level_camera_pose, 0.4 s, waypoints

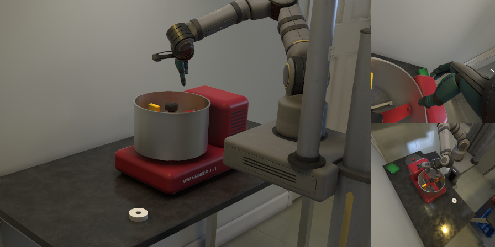R 10 428 1677, 14 95 27, 2 -27 96, 56, tips 13 5 105, 20 73 105, 6 74 105. Base. Camera 731, 1 33 94, 100 -4 0
R502607669514595527502473596056t500500500i500500500m500500500 B500500500

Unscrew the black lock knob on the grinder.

R494611651500600500518500598056
